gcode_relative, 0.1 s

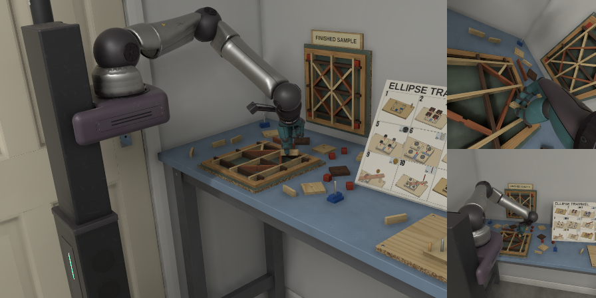R 524 -99 933, 4 4 -100, 71 70 6, 3, tips 15 37 124, 24 54 125, 6 56 125, -10 42 56, -22 42 51. Base. Camera -475 -1225 1508, 53 78 -35, 81 -59 -8

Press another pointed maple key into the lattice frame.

G91 G1 X0.0 Y0.0 Z0.0 A0.0 B0.0 C0.0 S0.0
